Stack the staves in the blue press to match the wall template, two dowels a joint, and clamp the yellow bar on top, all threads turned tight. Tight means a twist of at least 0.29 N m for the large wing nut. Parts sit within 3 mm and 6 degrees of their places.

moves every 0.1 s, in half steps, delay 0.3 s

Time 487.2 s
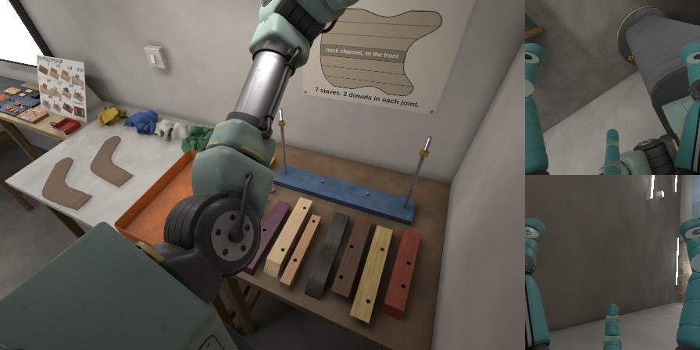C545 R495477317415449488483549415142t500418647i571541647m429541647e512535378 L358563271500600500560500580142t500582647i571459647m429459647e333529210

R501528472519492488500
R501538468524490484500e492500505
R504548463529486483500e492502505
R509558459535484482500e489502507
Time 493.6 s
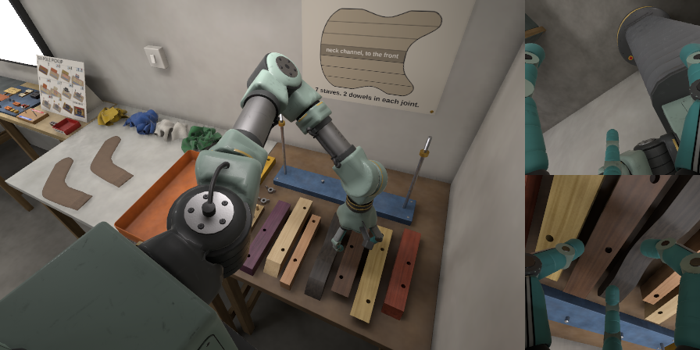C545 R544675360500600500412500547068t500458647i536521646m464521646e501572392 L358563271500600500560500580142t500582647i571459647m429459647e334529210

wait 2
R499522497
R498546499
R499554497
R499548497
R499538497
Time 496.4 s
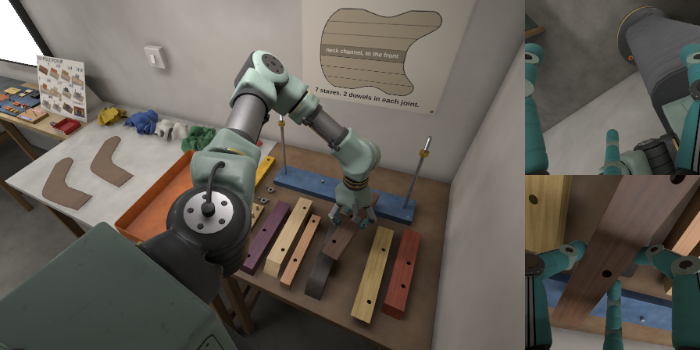C545 R546673378500600500425500566049t500461647i524517645m476516645e494571393 L358563271500600500560500580142t500582647i571459647m429459647e334529210

R511476603500546500500i498488497m502488497
R509482588501546498500
R509488569503546499500i499488497m501488497
R507492554503546499500
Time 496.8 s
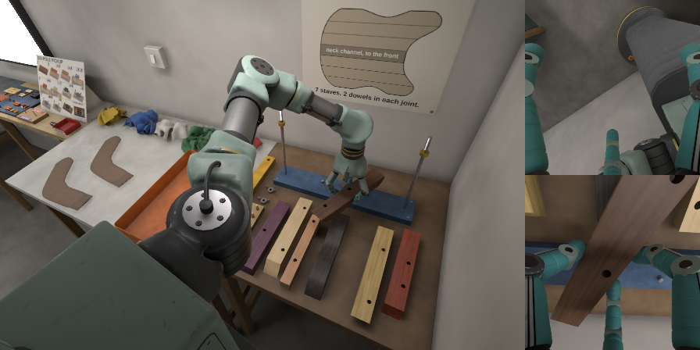C545 R548669401500600499446500584049t500461647i525516645m475516645e490573394 L358563271499600500560500580142t500582647i571459647m429459647e334529210

R506496536502546501500
R502500523500544500500e507520500
R502504513500544500500e501516498
R502506508501544498500
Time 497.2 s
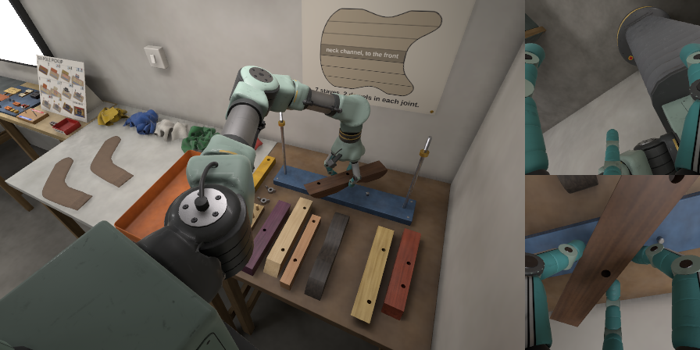C545 R550667414500600500473500596049t500460647i525516645m475515645e490578394 L358563271500600500560500580142t500582647i571459647m429459647e334529209

R503506507503544499500
R500506507502544501500
R500506507500544500500
R500506507500544500500
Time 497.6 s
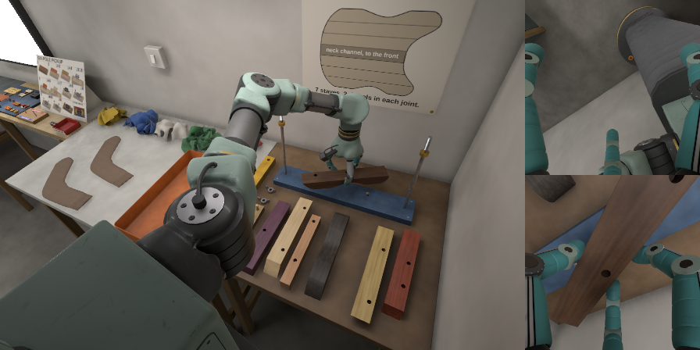C545 R550669418500600500502500600049t500460647i525515645m475515645e490582394 L358563271499600500560500580142t500582647i571459647m429459647e333529209

R502506508500542500500
R501508506500540500500
R502516504500530500500
R500526500500520500500
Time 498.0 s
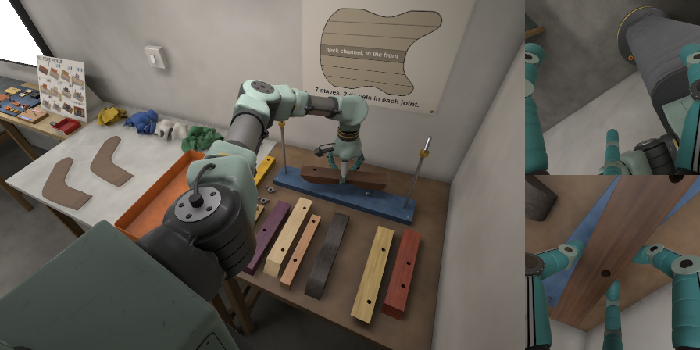C545 R550671420500600500530500595049t500460647i525515645m475515645e490586394 L358563271500600500560500580142t500582647i571459647m429459647e333529209

R501520498
hold
hold
R499494497
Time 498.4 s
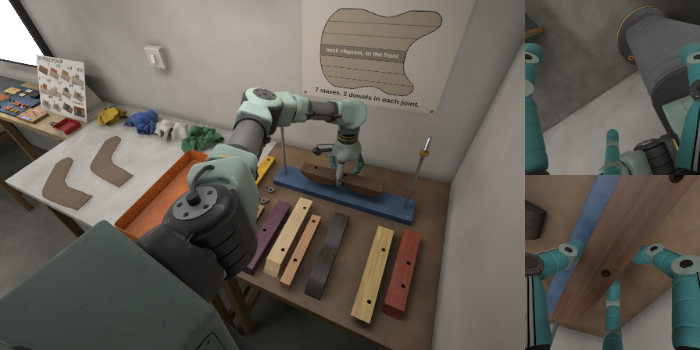C545 R550676421500600500547500588049t500460647i525515645m475515645e491590393 L358563271500600500560500580142t500582647i571459647m429459647e333529209

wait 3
R502504497
R503514495
R503520495
R500518496
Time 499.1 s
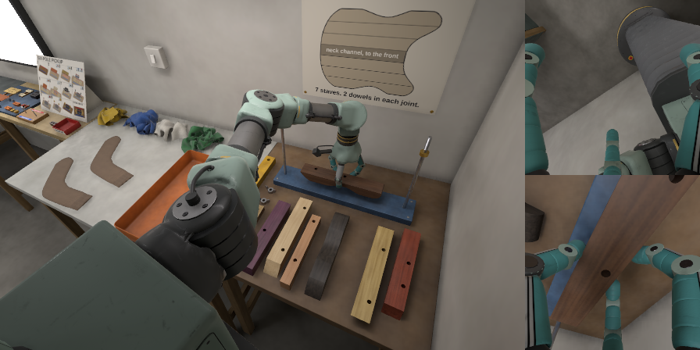C545 R550676421500600500547500588049t500460647i525515645m475515645e492591393 L358563271500600500560500580142t500582647i571459647m429459647e333529209

R500510496
hold
hold
hold
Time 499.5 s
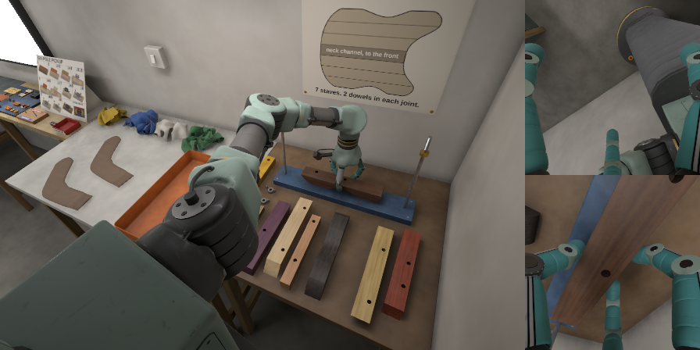C545 R551680420500600500547500588049t500460647i525515645m475515645e493593392 L358563271500600500560500580142t500582647i571459647m429459647e333529209

hold
R501504498t500519494i500489498m501489498
R501510498t500514496i498495499m501492499
R499510497t500505499i500497500m500497500
Rt500499500i501500500m499500500
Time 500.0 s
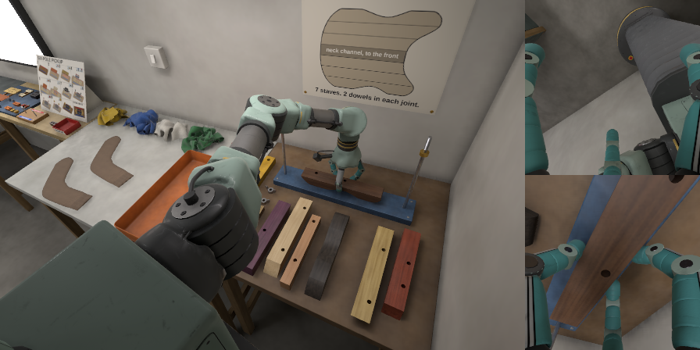C545 R551681420500600500547500588049t500460647i525515645m475515645e493594392 L358563271500600500560500580142t500582647i571459647m429459647e333529209

R499498497t500498500i502500500m498501500
Rt500497500i503501500m497501500
hold
R500492496t500497500i505502500m495502500
R500468496t500494500i512506501m488506501
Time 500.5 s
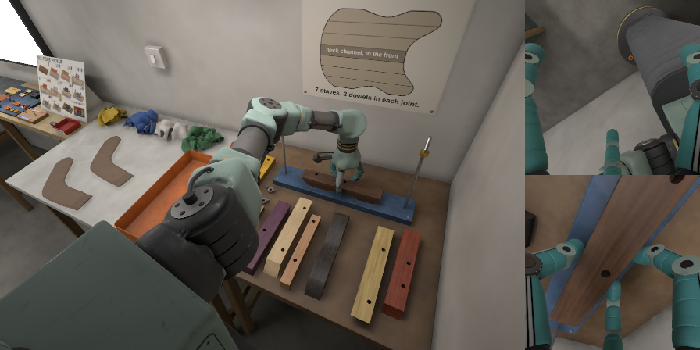C545 R551683420500600500547500588052t500458647i525517645m474517645e494595392 L358563271500600500560500580142t500582647i571459647m429459647e333529210

R498442496t500497500i512506501
R482420491500494500500i509504501m491504501
R460414485500486500500t500505500i496497501m504497501e438432516
R429430475500474500500t500512500i490493501m510494501
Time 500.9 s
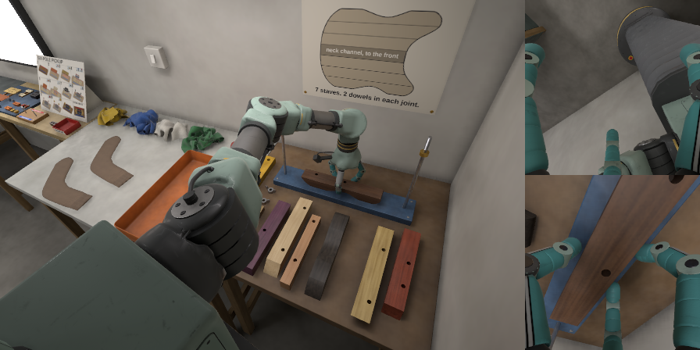C545 R551681420500600500547500588064t500454647i531519645m468519645e493594392 L358563271499600500560500580142t500582647i571459647m429459647e333529210

R403456466500464500500t500512500m510494500
R389474462500458500500t500513500i489493500m511494500
R386480460500456500500t500513500i489493500m511494500
R386484464500458500500t500513500i489494500m511494500
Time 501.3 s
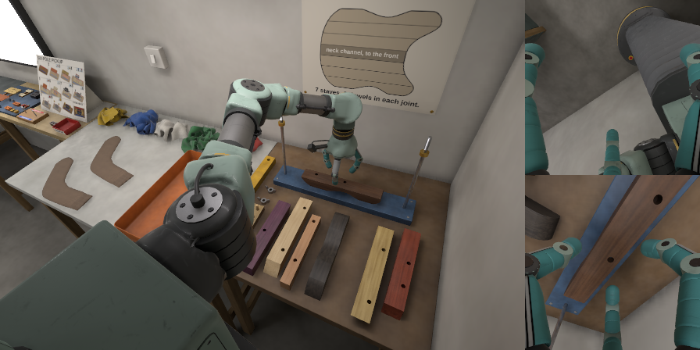C545 R544667418500600500540500592065t500457647i534520647m466520647e483583395 L358563271499600500560500580142t500582647i571459647m429459647e333529209

R385492469499458502500t500512500i495497500m507496500
R385502476499458502500t500506499i494497499m505497499e400478476
R385510481499456502500m503498499e405484472
R384518487500456500500t500505497i490495496m508495496e402494465
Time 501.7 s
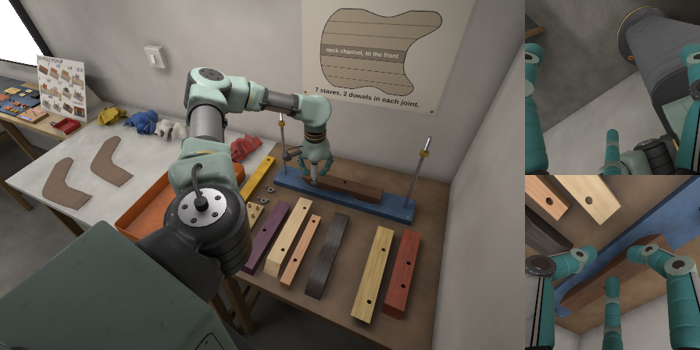C545 R523663411501600501513499599034t500474647i521512647m478513647e462575394 L358563271500600500560500580142t500582647i571459647m429459647e333529210

R383524491500456500500t500502500i497498499m503498499e402506461
R384528494500458500500t500506498i493496497m507496497e407512456
R384528494500458500500t500509496i490494494m511494494e415514455
R388532494500460500500t500498501i504502502m497502502e419518452
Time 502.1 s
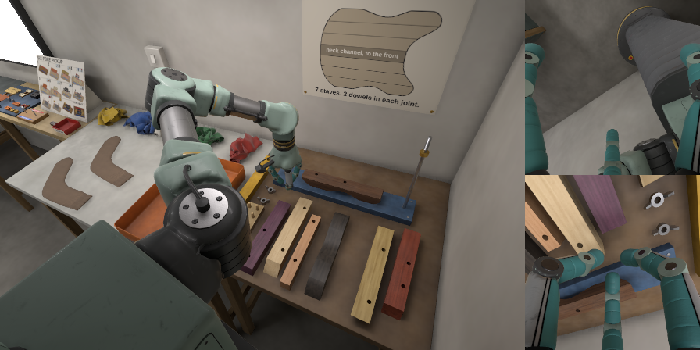C545 R501665408500600500485500599019t500482646i515509646m485509646e444571389 L358563271499600500560500580142t500582647i571459647m429459647e333529210

R399528496500462500500
R431534497499474502500
R464542497499486502500
R490532496
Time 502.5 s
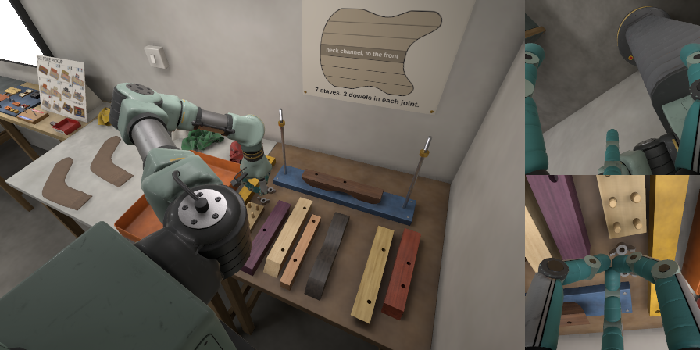C545 R479672407500600500458500591003t500488643i508504642m492505642e427574380 L358563271500600500560500580142t500582647i571459647m429459647e333529210

hold
hold
hold
R501496498
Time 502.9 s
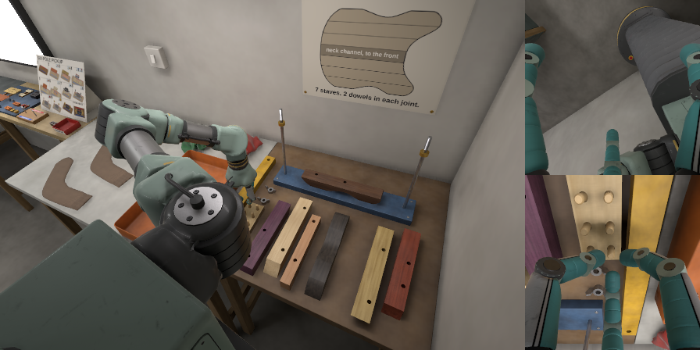C545 R469678407500600500447500585019t500482646i515509647m485509646e421579376 L358563271500600500560500580142t500582647i571459647m429459647e333528210

R501498498
R506510501
R510522504
R510530504
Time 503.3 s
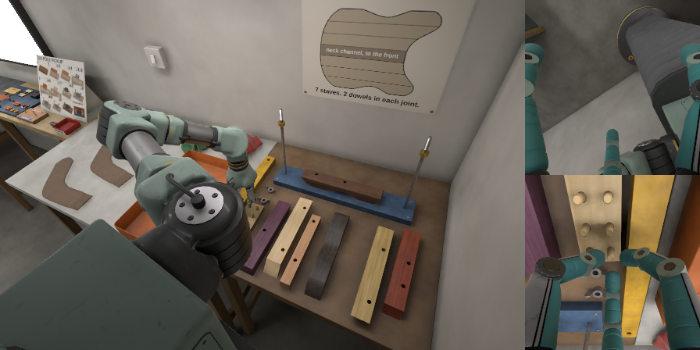C545 R469679407500600500448500585020t500482646i516509647m485509646e421579376 L358563271500600500560500580142t500582647i571459647m429459647e333528210

R504528500
R501518498
R499508497t500504500i496498500m503498500
R501502498m504498500
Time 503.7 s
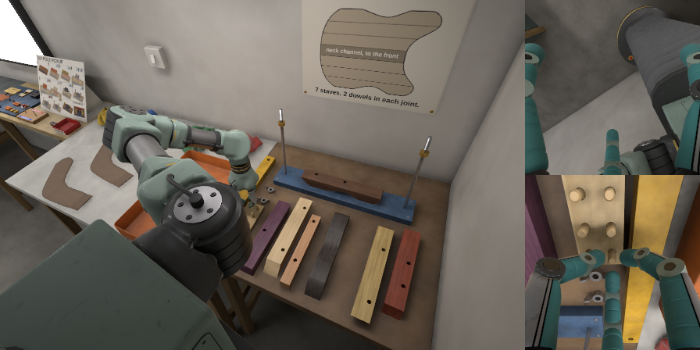C545 R471683408500600500448500585020t500482646i516509647m485509646e423583377 L358563271500600500560500580142t500582647i571459647m429459647e333528210

Rt500504500i495497500m504498500
R501500498t500504500i495497500m504497500
Rt500504500m504497500
Rt500504500i495497500m504497500
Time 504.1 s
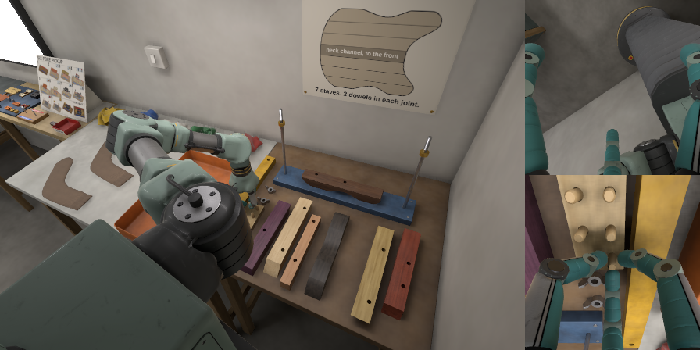C545 R471685408500600500448500585013t500485646i513507647m487508646e423586377 L358563271500600500560500580142t500582647i571459647m429459647e333528210

Rt500502499i496498498m503498498
Rt500506496i490494493m509495494
Rt500511493i485491489m515492489
R501484498t500513493i485491490m516491490
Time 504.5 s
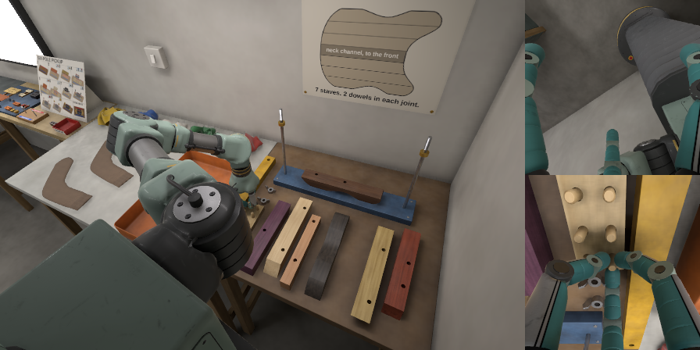C545 R471686408500600500448500585007t500488647i509505648m490506648e423586377 L358563271500600500560500580142t500582647i571459647m429459647e333528210

R502460497i486492491e496464502
R507430497t500512494
R518410497
R540412499
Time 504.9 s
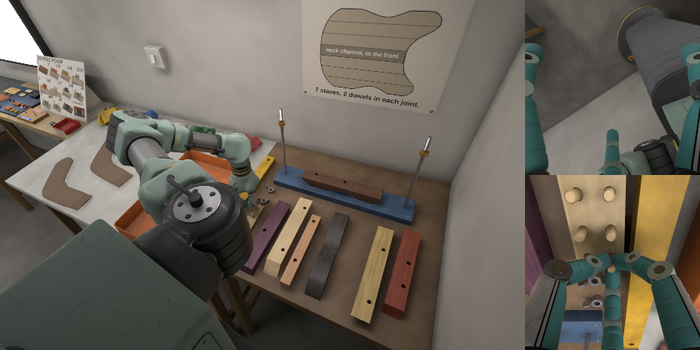C545 R470684408500600500448500585004t500489646i508504646m491505646e423585377 L358563271500600500560500580142t500582647i571459647m429459647e333528210

R574440499
R602470499e570480543
R615488501e587494549
R616494506e588502545
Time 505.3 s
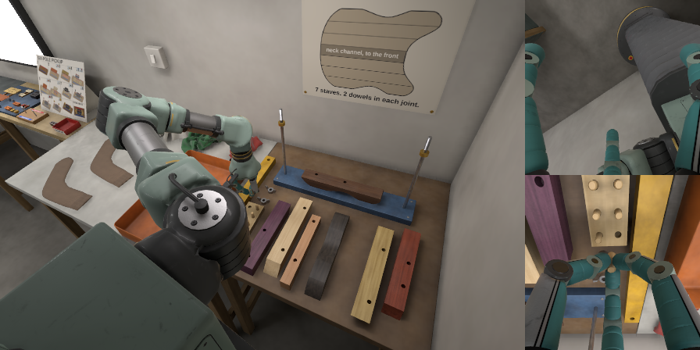C545 R475670408500600500448500585004t500489646i508504646m491506646e424573378 L358563271500600500560500580142t500582647i571459647m429459647e334529210

R617498509e592508541
R613496516501500498500m514490491e596510536
R609494525
R601494542
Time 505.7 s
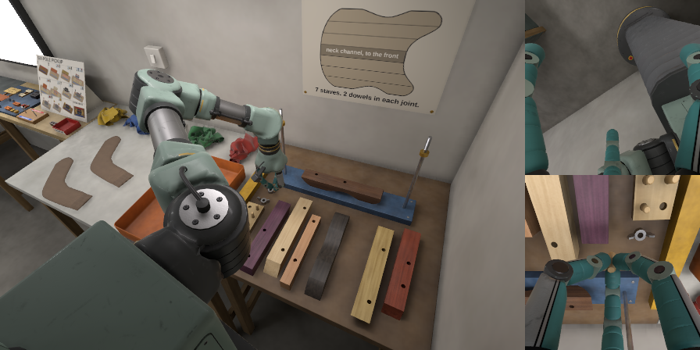C545 R496667409500600500448500585004t500489646i508504646m491506646e439570387 L358563271499600500560500580142t500582647i571459647m429459647e333529210

R594494558
R583494570
R575496577
R558504566
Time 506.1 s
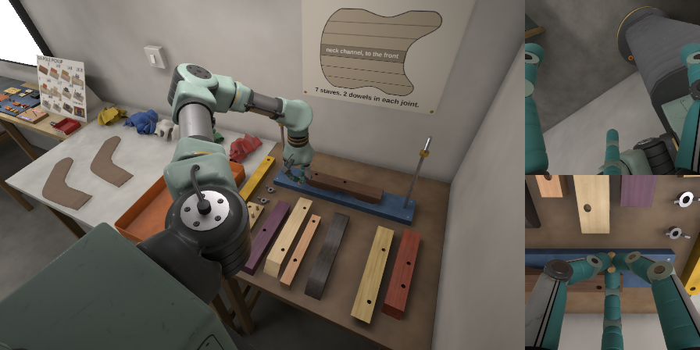C545 R516667415500600500447500585004t500489646i508504646m491505646e457572393 L358563271500600500560500580142t500582647i571459647m429459647e334529210

R535518545
R517522522
hold
hold
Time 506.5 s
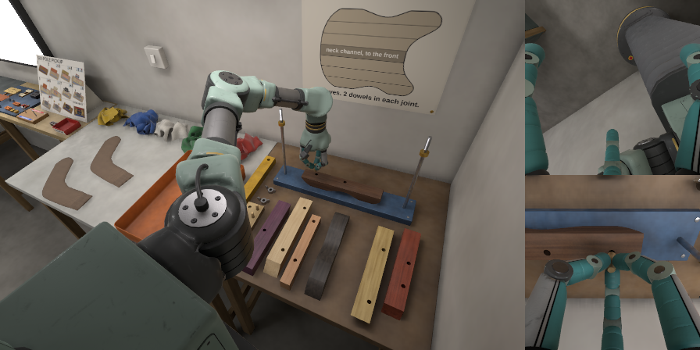C545 R529668429500600500448500585004t500489646i508504646m491505646e473579395 L358563271499600500560500580142t500582647i571459647m429459647e334529210

hold
hold
R501498498
hold
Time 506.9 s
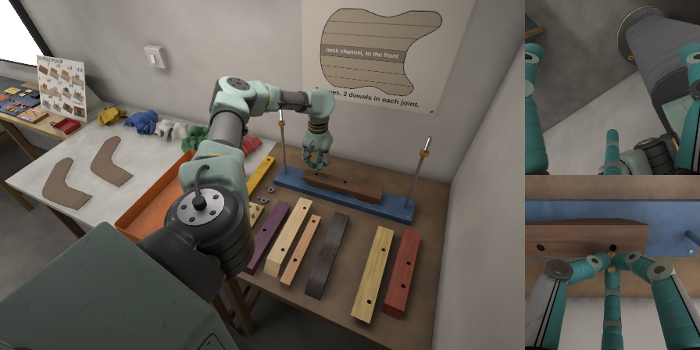C545 R530671431500600500448500585004t500489646i508504646m491505646e477583395 L358563271500600500560500580142t500582647i571459647m429459647e334529209

hold
R498508496
R496518495
R498524496
R499520497
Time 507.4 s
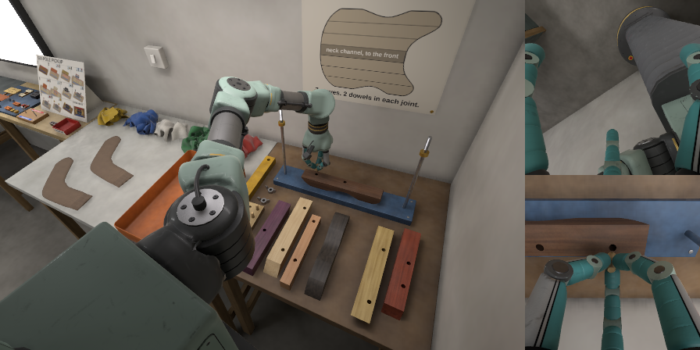C545 R530671431500600500448500585004t500489646i508504646m491505646e477583395 L358563271499600500560500580142t500582647i571459647m429459647e334529210

R501512498t500512493m514489490
hold
hold
hold
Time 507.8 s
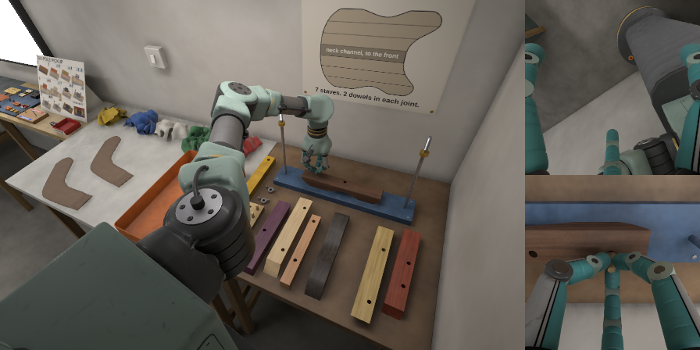C545 R530675431500600500448500585004t500489646i508504646m491505646e477586395 L358563271500600500560500580142t500582647i571459647m429459647e334529210

hold
Ri487492492
hold
R499496497
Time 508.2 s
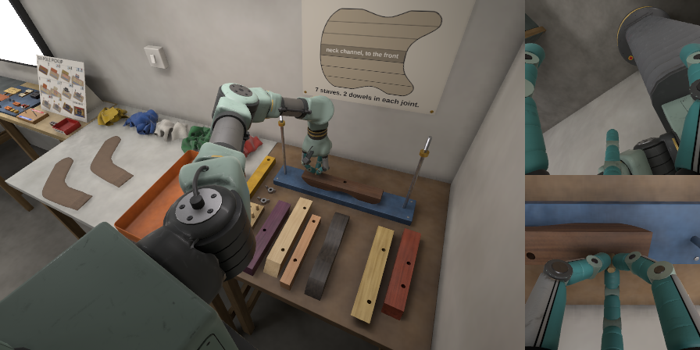C545 R530676431500600500448500585004t500489646i508504646m490505646e478587395 L358563271500600500560500580142t500582647i571459647m429459647e334529210

hold
hold
R499504497
R499512497t500509495i490494494m511492493
R500512496t500503498i497498498m504497498
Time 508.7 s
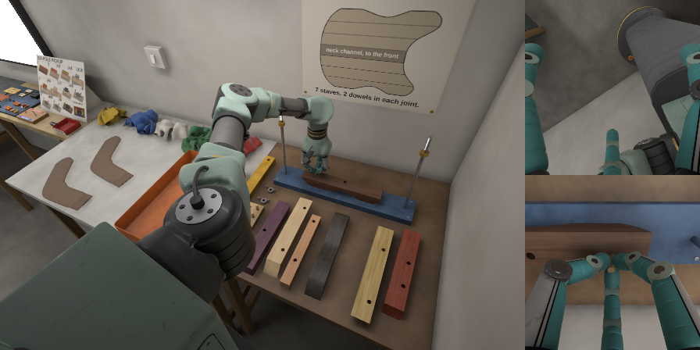C545 R530676431500600500448500585004t500489646i508504646m490505646e478586395 L358563271500600500560500580142t500582647i571459647m429459647e334529210

Rt500499500i501500500m499500500
Rt500498500i502501500m498501500
Rt500498500i502502500m498502500
hold
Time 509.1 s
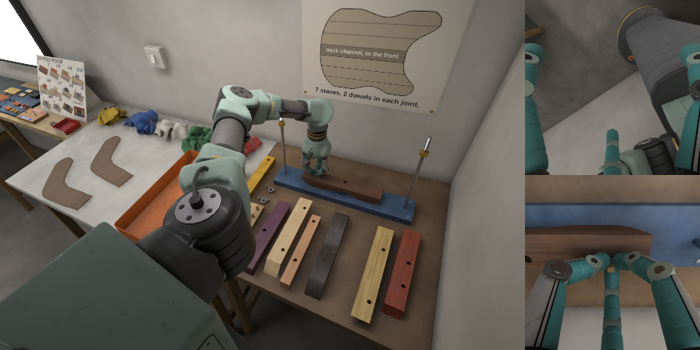C545 R530678431500600500448500585005t500488646i508504646m490505646e478588394 L358563271500600500560500580142t500582647i571459647m429459647e334529210

Ri501501500m499501500
Ri503502500m499501500
R499492497t500497500i505503500m497502500
R499472497
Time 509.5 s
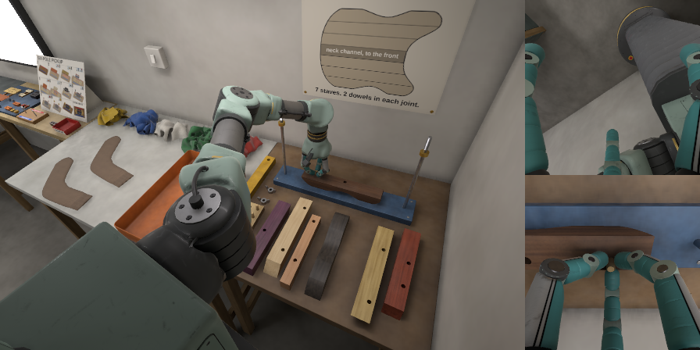C545 R530678431500600500448500585010t500486646i510506646m488507646e478588394 L358563271500600500560500580142t500582647i571459647m429459647e334529210

R495448497t500497501e486460503
R471438489
R444442480
R416464472
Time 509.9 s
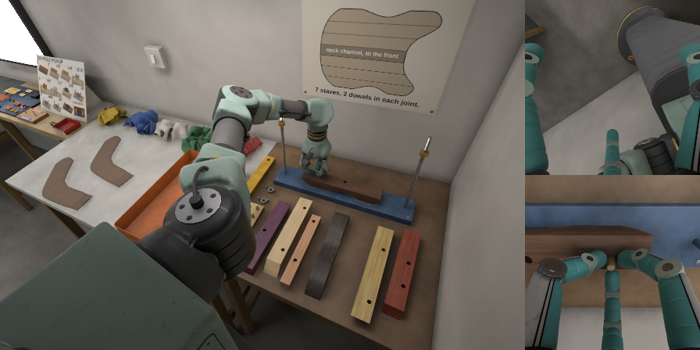C545 R530677431500600500448500585017t500483646i514508646m486508646e477587395 L358563271499600500560500580142t500582647i571459647m429459647e334529210

R400482468
R391496463500498500500
R390500460499496502500
R394504455499492502500e405484472
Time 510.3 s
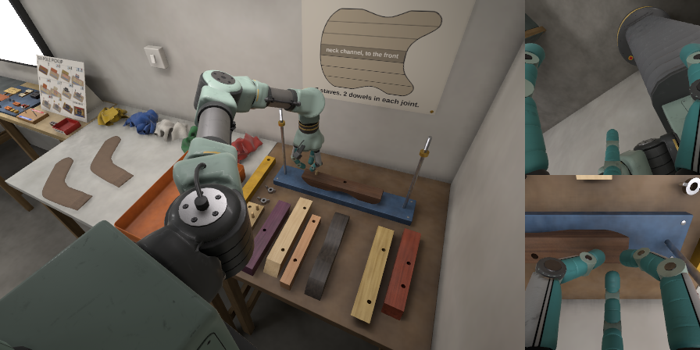C545 R521667428500600501448500585019t500482647i515509646m485509646e467577395 L358563271499600500560500580142t500582647i571459647m429459647e334529209

R398508451500488500500e410484468
R404514443500482500500
R409520434500476500500
R420524432498472499500
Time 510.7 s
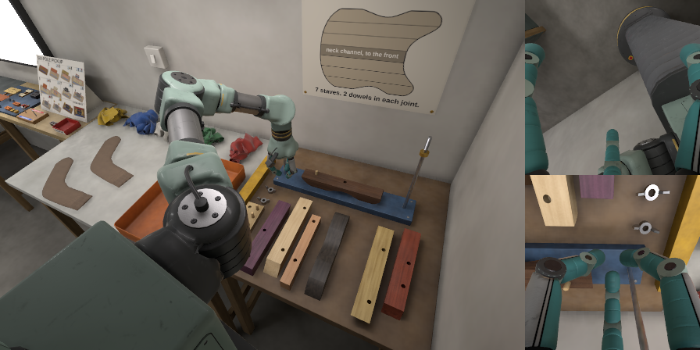C545 R500667421500600501445499584019t500482647i515509646m485509646e448574390 L358563271500600500560500580142t500582647i571459647m429459647e334529210

R431530436498472499500
R456538454499480502500
R478540475499490502500
R496528491
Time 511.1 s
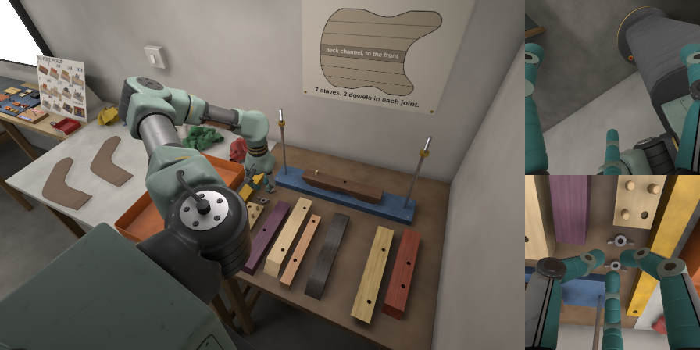C545 R483671410500600501434500575019t500482647i515509646m485509646e432572383 L358563271500600500560500580142t500582647i571459647m429459647e334529210

hold
hold
R501498498
hold
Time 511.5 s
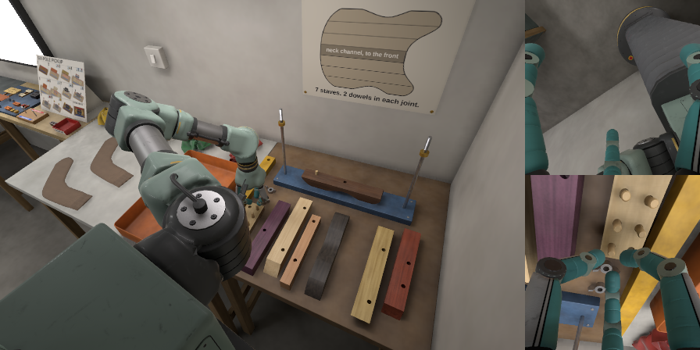C545 R477678404500600500428500569019t500482647i515509646m485509646e426577380 L358563271500600500560500580142t500582647i571459647m429459647e334529210

R501500498
R501510498
R503524499500498500500
R503530499e506528501
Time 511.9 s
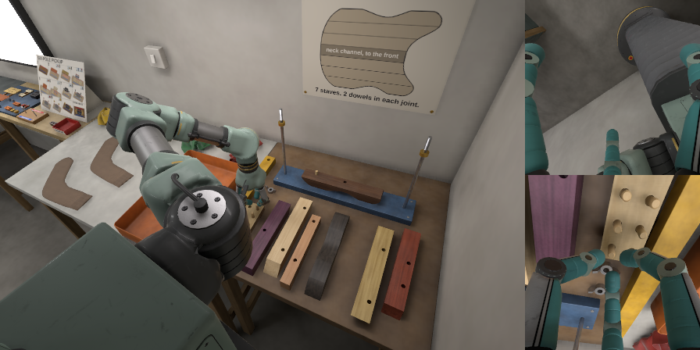C545 R477679404500600500428500569019t500482647i515509646m485509646e426578380 L358563271500600500560500580142t500582647i571459647m429459647e334529210

R503528499e504524500
R501516498e503516499
R499512497t500505500i497498501m503498501e497512498
Rt500506500
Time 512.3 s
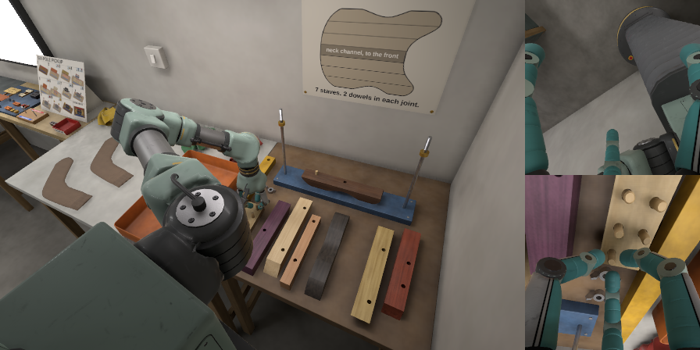C545 R477683404500600500427500568019t500482647i515509646m485509646e427581380 L358563271500600500560500580142t500582647i571459647m429459647e334529210

R501500498t500506500i496498500m504498500
Rt500505500i495497500m505497500
Rt500503499i496497498m505497498
Rt500507496i490494495m510494495
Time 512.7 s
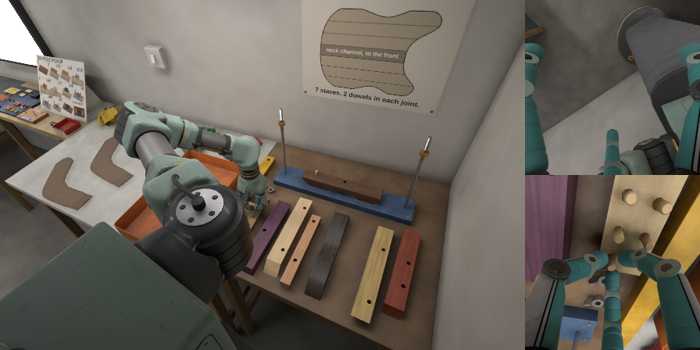C545 R477686404500600500427500568013t500487647i513508647m487507647e428583380 L358563271500600500560500580142t500582647i571459647m429459647e334529210

Rt500511493i485492490m515492490
R501494498t500513493i484491490m516491490
R501472498t500511494
R506448499
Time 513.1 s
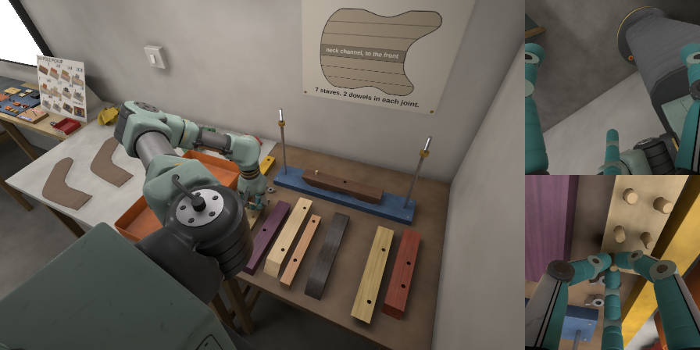C545 R477686404500600500427500568005t500490646i510505646m490505647e428583380 L358563271500600500560500580142t500582647i571459647m429459647e334529210

R532436498500494500500
R564442500500488500500i485492491
R596462501500484500500
R611482503500482500500e592486545
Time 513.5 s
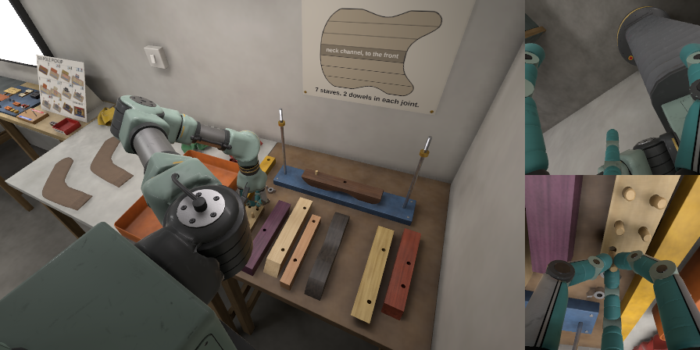C545 R478680405500600500427500568004t500491646i509505646m490505646e427580380 L358563271500600500560500580142t500582647i571459647m429459647e334529210

R620492504500480500500e600496543
R621494507500480500500
R620492508500482500500
R616488513500484500500
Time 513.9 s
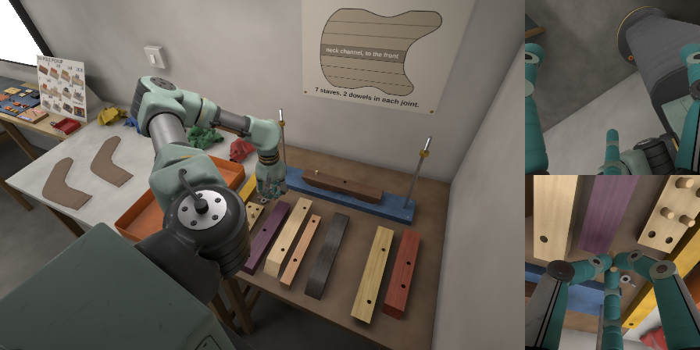C545 R495674405500600500420500560004t500491646i509505646m490505646e439574387 L358563271500600500560500580142t500582647i571459647m429459647e334529210

R616484518501488498500
R614482521501490498500
R614480528
R611478533
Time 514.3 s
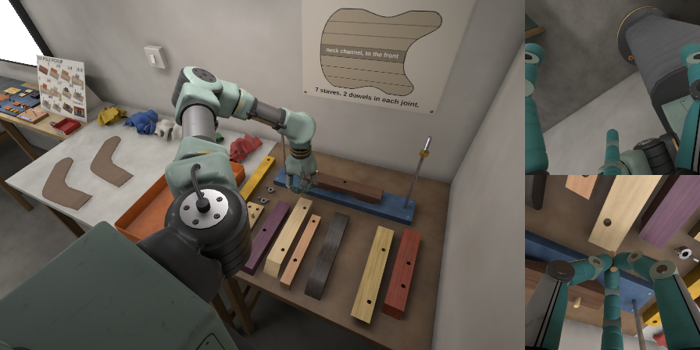C545 R517673408500600500414500551004t500491646i509505646m490505646e459574393 L358563271500600500560500580142t500582647i571459647m429459647e334529210

R609478537
R599480533
R577496524i486491491m516493490
R547512515
